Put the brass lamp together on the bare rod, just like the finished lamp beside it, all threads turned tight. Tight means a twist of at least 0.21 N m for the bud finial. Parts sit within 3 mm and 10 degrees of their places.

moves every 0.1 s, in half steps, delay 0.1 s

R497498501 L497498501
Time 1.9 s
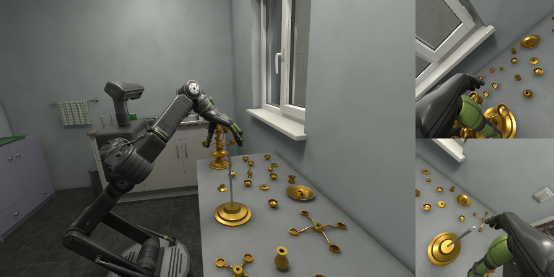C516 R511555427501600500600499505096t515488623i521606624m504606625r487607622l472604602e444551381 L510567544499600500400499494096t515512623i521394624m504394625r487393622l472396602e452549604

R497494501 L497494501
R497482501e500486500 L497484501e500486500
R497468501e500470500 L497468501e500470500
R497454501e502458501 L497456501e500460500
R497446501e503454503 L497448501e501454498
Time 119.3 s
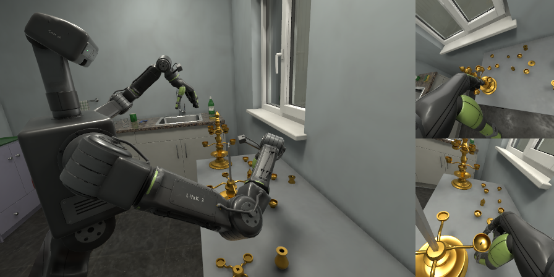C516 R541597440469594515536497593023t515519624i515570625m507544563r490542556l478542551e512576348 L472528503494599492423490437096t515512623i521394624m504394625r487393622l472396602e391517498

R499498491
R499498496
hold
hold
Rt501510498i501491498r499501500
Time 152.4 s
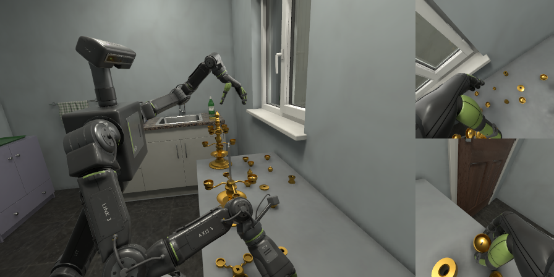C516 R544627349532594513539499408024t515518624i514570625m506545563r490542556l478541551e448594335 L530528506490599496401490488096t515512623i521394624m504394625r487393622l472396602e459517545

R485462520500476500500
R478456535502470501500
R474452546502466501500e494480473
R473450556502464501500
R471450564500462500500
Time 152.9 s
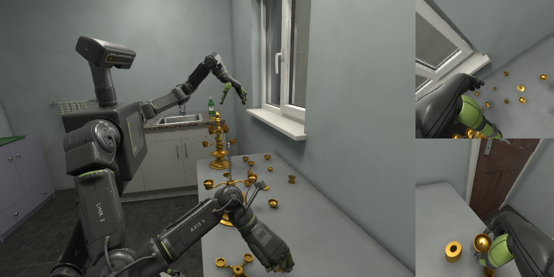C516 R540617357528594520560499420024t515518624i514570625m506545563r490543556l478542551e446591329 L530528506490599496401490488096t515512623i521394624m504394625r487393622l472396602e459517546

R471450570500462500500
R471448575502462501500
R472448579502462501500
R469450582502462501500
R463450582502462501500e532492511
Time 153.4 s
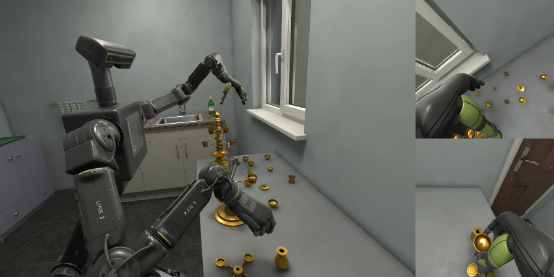C516 R532604376519594528584499445024t515518624i514570625m506545563r490543556l478542551e449588328 L530528506490599496401490488096t515512623i521394624m504394625r487393622l472396602e459517546

R456452583501464503500e534492513
R454458576499464502500
R456464570500464500500
R463476555502470501500
R475484538502474501500
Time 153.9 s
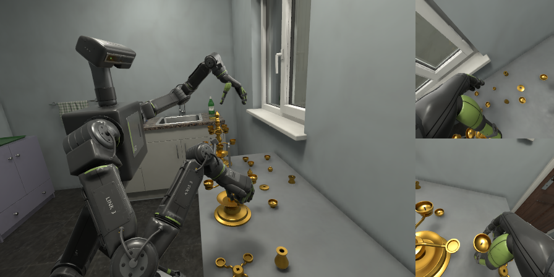C516 R521593398508594533597500477024t514518624i514570625m506545563r490543556l478542551e457587332 L530528506490599496401490488096t515512623i521394624m504394625r487393622l472396602e459517546

R484492522502480501500
R492496510502486501500
R497498503
hold
hold
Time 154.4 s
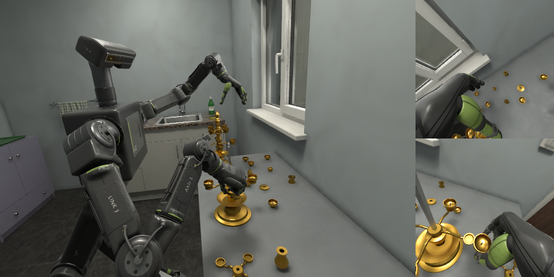C516 R517591404502594534600501492024t514518624i514570625m506545563r490543556l478542551e458587333 L530528506490599496401490488096t515512623i521394624m504394625r487393622l472396602e459517546

R501498509
R506498519
R510500526501498498500
R512504529
R510504526
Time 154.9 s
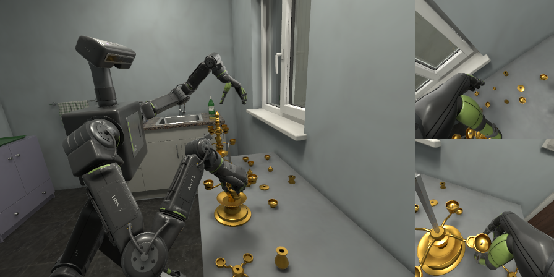C516 R519591408502594535600500493024t514519624i514570625m506545563r490543556l478542551e460587336 L530528506490599496401490488096t515512623i521394624m504394625r487393622l472396602e459517546

R508506521
R503506511
R499506502
R497510497
R497514497
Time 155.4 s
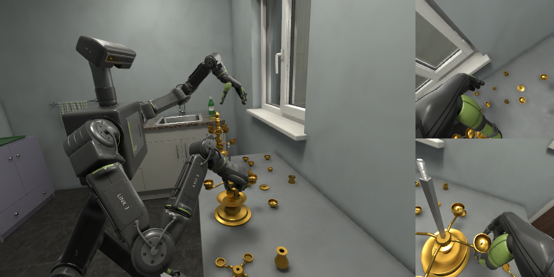C516 R521594412502594535600500493024t514519624i514570625m506545563r490543556l478542551e461589340 L530528507490599496401490488096t515512623i521394624m504394625r487393622l472396602e459517546

R496514499
R496510499
R496504499
R498500499
hold
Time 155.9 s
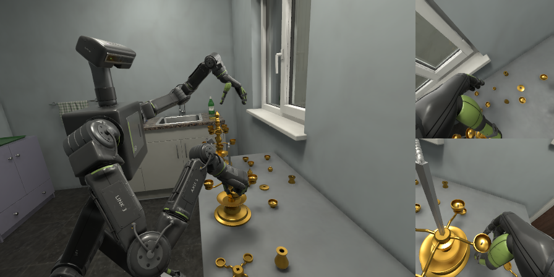C516 R520597412502594535600500493024t514519624i514570625m506545563r490543556l478542551e460590340 L530528507490599496401490488096t515512623i521394624m504394625r487393622l472396602e459517546

hold
Rt500514498i502487498
Rt500510498i502490498
Rt500503499i500497499
Rt501499500i500501500
Rt501497500i500503500
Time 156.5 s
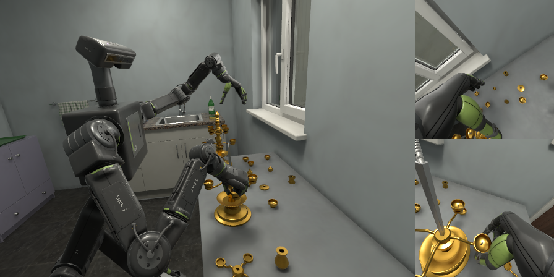C516 R520597412502594535600500493025t514518624i514571625m506545563r490543556l478542551e460590340 L530528507490599496401490488096t515512623i521394624m504394625r487393622l472396602e459517546

Rt501495500i500505500
Rt501488500i500514500m500499505r500498504l500498504
Rt500493500i500512500m500498507r500499503l500499503
Rm500498507r500498506l501498505
Rm500500506r500499504l501500503
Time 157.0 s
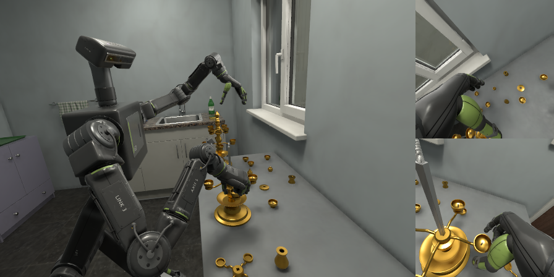C516 R520597412502594535600500493041t515508624i514584625m506543567r490542559l478541553e460590340 L530528507490599496401490488096t515512623i521394624m504394625r487393622l472396602e459517546

Rm500501504r500500504l500500503
Rm500501503r500500502l500500502
Rr500500502
Rr500500502l500500501
R498488493r500500502l500500501
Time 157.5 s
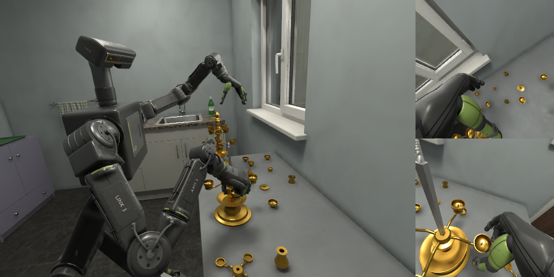C516 R520597412502594535600500493041t514508624i514586625m506543574r490541564l478540558e460590340 L530528507490599496401490488096t515512623i521394624m504394625r487393622l472396602e459517546

R501480484r500499501
R506480468503500499500r500499501
R512486451504500499500
R519500437504500499500l501499501
R527516425504500499500
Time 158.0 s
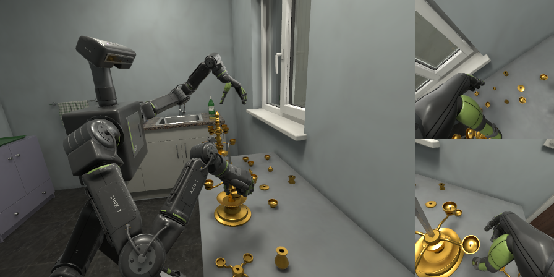C516 R523593405503593537600500493041t514508624i514586625m506543574r490540566l478540559e459588335 L530529507490599496401490488096t515512623i521394624m504394625r487393622l472396602e459517546

R534530421506500500500
R539540420
R547548427506500500500
R553552433506502500500
R555550436507502498500
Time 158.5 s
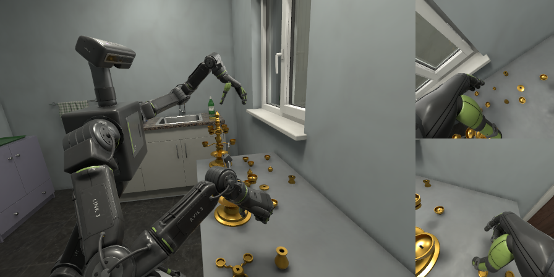C516 R536605383502591542600501493041t514508624i514586625m506543574r490540566l479539560e448584323 L530528506490599496401490488096t515512623i521394624m504394625r487393622l472396602e459517546

R550544436505500497500
R541534438504500499500
R533526445504502499500
R522522459504502499500
R515518473
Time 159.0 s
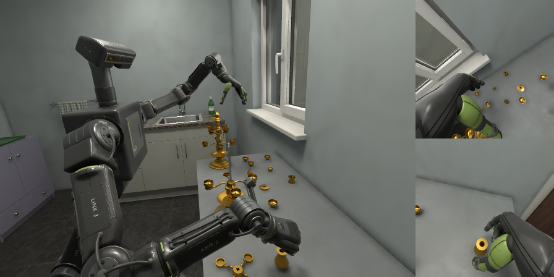C516 R546614368503589546600500493041t514508624i514586625m506543574r490540566l479539560e448582322 L530528506490599496401490488096t515512623i521394624m504394625r487393622l472396602e459517546

R508508488501500498500
hold
R498498499
hold
R497500501t501505500i501495500
R497512510501500498500
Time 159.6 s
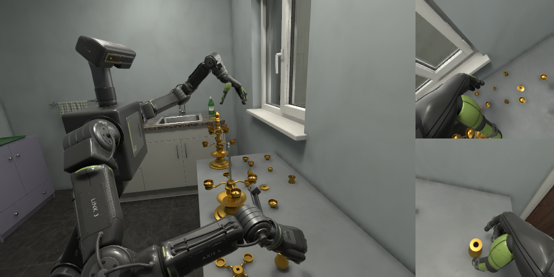C516 R548616366503588546600500493041t514508624i515585625m506543574r490540566l479539560e449583322 L530528506490599496401490488096t515512623i521394624m504394625r487393622l472396602e459517546

R499528516t500505500i500495500
R499538516499500497500t500504500i500495500
R498538512t500504500i500495500
R498528508t500503500i500495500
R499516502t500503500i500495500
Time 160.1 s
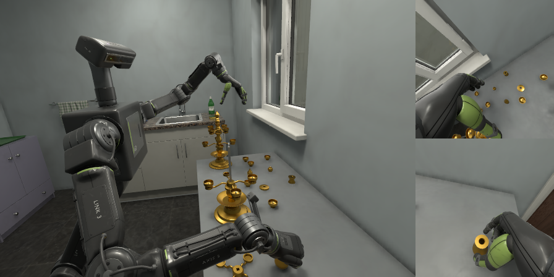C516 R548625369505589546600499493029t515516624i515577625m506543574r490540566l479539560e448586325 L530528506490599496401490488096t515512623i521394624m504394625r487393622l472396602e459517546

R497506501t500504500i500495500
Rt500504500i500495500
Rt500504500i500495500
Rt500504500i500495500
Rt500504500i500495500
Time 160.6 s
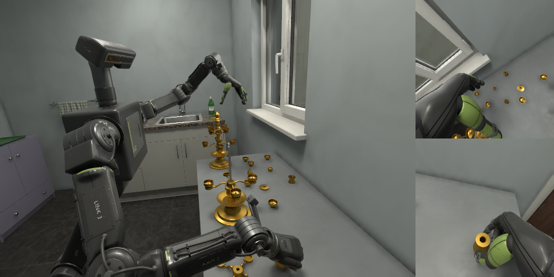C516 R548626369505589546600498493020t515521624i515569625m506543574r490540566l479539560e448587326 L530528506490599496401490488096t515512623i521394624m504394625r487393622l472396602e459517546

Rt500504500i500495500
Rt500504500i500495500
Rt500504500i500495500
Rt500504500i499500500
Rt500504500
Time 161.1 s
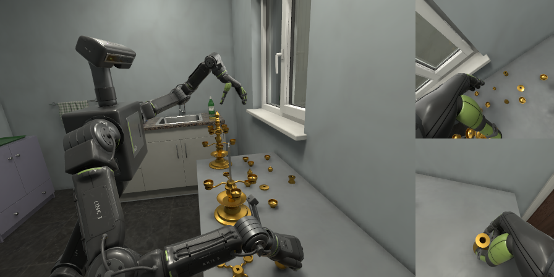C516 R548626369505589546600498493012t515527624i515563626m506543574r490540566l479539560e448587326 L530528506490599496401490488096t515512623i521394624m504394625r487393622l472396602e459517546

Rt500504500i500501499
R498498499t500503499i501493498
Rt500508498i502487497m500500497r500500497l500501498
Rt501514496i503482495l501500497
Rt501515496m500500497r500500497l501500497
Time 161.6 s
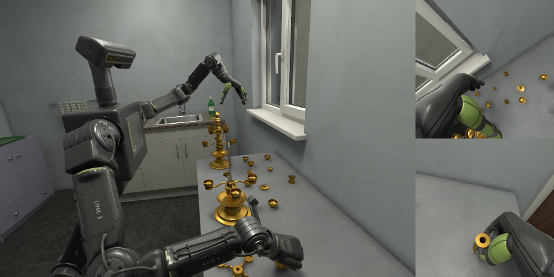C516 R548626369505589546600498493009t515529624i516562625m506544572r490540564l479539558e448587326 L530528506490599496401490488096t515512623i521394624m504394625r487393622l472396602e459517546

Rt501516495m500500497r500500497l501500498
Rm500500497r500500497l500500498
Rm500500497r500500497l500500498
Rm500500497r500500497l500500498
hold
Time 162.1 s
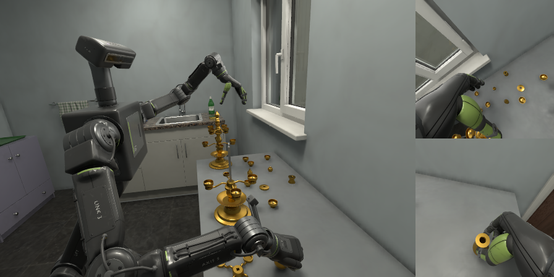C516 R548626369505589546600498493008t515529624i516562625m506544568r490540560l479539554e448587326 L530528506490599496401490488096t515512623i521394624m504394625r487393622l472396602e459517546

Rt502515496m500500497r500501497l500501498
hold
hold
R500496500m500501498r499501499l500501499
hold
hold
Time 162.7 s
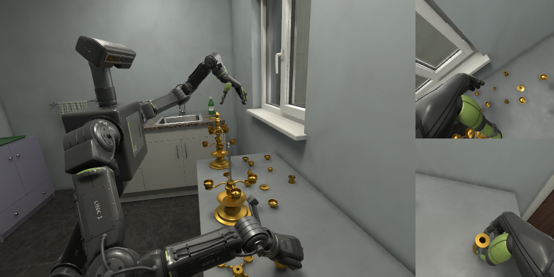C516 R548626369505589546600498493009t515529624i516561625m507544564r490541557l479541552e448587326 L530528506490599496401490488096t515512623i521394624m504394625r487393622l472396602e459517546

Rt502516495r500502499l500501499
hold
R497494501
R497490501
R498486499
R498484499501500498500
R498482499
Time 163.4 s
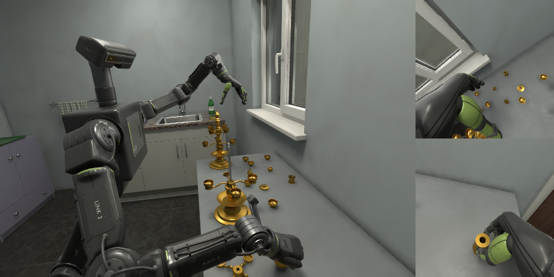C516 R548625369505589546600498493009t515529624i516562625m507545563r490543556l478542551e448587326 L530528506490599496401490488096t515512623i521394624m504394625r487393622l472396602e459517546

R498478499
R497470501
R497462503500498500500
R495448509500494500500e513480487
R490434518500492500500e515478486
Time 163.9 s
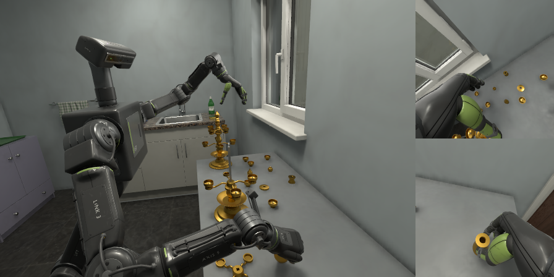C516 R548620369505588546600498493009t515529624i516562625m507545563r490543556l478542551e448585324 L530528506490599496401490488096t515512623i521394624m504394625r487393622l472396602e459517546

R483422532500490500500e516480489
R476414543500488500500
R470410553499486502500
R468410559501486503500
R470410560502486501500
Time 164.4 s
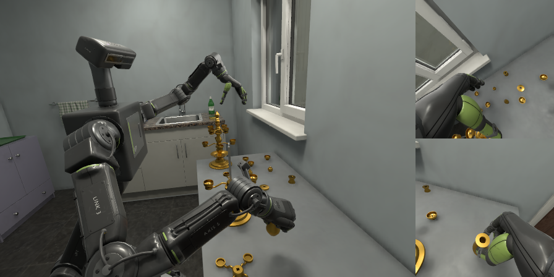C516 R543600379500589546600498503009t515529624i516562625m507545563r490543556l478542551e453579321 L530528506490599496401490488096t515512623i521394624m504394625r487393622l472396602e459518546

R470410560500488500500
R470408560499488502500
R472408560499490502500
R473408558502492501500
R473406558502492501500
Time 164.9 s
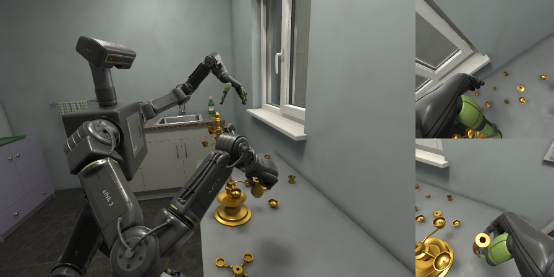C516 R535576395494589546599499514009t515529624i516562625m507545563r490543556l478542551e464574326 L530528506490599496401490488096t515512623i521394624m504394625r487393622l472396602e459518545

R473408563500492500500
R473412565500494500500
R469416568499496502500t503515495
R469420570500496500500
R468426574500496500500
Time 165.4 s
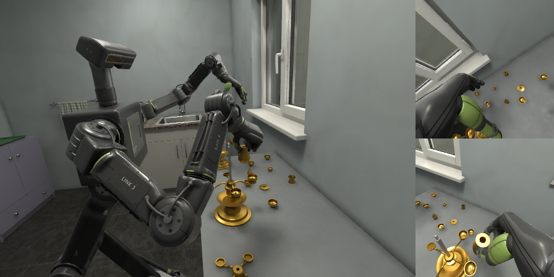C516 R527553412491588546598500520009t515529624i516562625m507545563r490543556l478542551e481564337 L530528506490599496401490488096t515512623i521394624m504394625r487393622l472396602e459517546

R467434575502496501500
R469448570502496501500e536446543
R472466560500496500500e526452530
R479484544500496500500
R488502525501494503500
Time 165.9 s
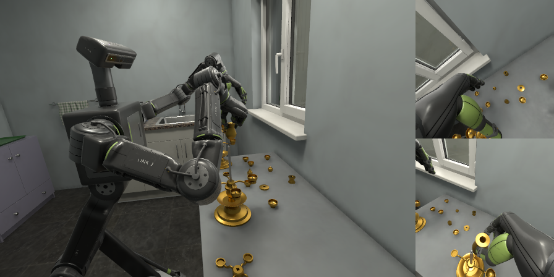C516 R519539432489588545597500523009t516529624i516562625m507545563r490543556l478542551e492551351 L530529507490599496401490488096t515512623i521394624m504394625r487393622l472396602e459517546

R492508510
hold
hold
R499496497501500498500
R499496497
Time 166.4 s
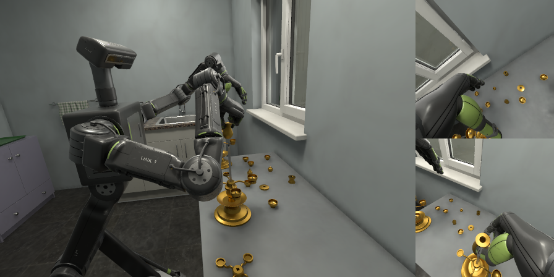C516 R518540436487588546597501526009t516529624i516562625m507545563r490543556l478542551e493552353 L530529507490599496401490488096t515512623i521394624m504394625r487393622l472396602e459518546

hold
hold
hold
R497496495
hold
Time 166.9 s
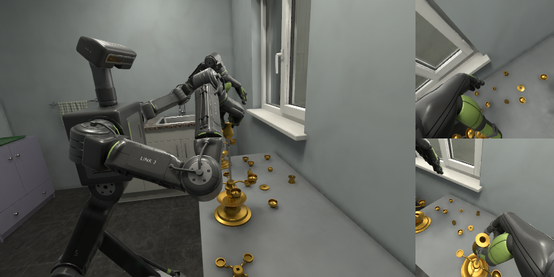C516 R518540436487588545597501526009t516529624i516562625m507545563r490543556l478542551e493552353 L530529507490599496401490488096t515512623i521394624m504394625r487393622l472396602e459518546

hold
hold
R495508496500500494500
R495518496501498490500
R494522498501498492500
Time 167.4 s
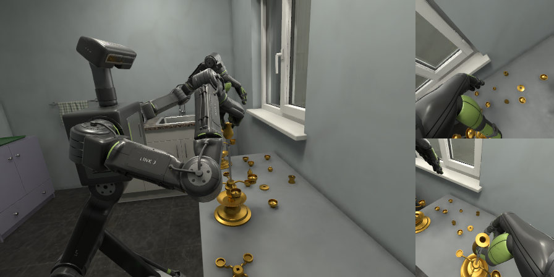C516 R518541435489588545597499526009t516529624i516562625m507545563r490543556l478542551e492553353 L530529507490599496401490488096t515512623i521394624m504394625r487393622l472396602e459518546

R496520499
R497520497
R497520497
R497518497
R499520497
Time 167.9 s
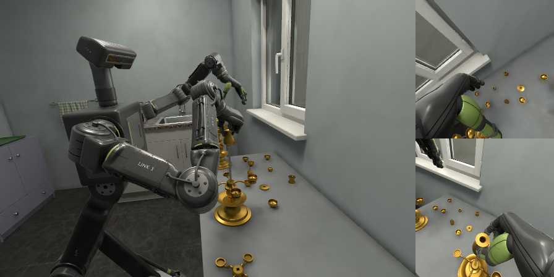C516 R518547435492589546596495527009t516529624i516562625m507545563r490543556l478542551e490558350 L530529507490599496401490488096t515512623i521394624m504394625r487393622l472396602e459518546

R498524499
R496528499
R497536497
R499546497
R499558497
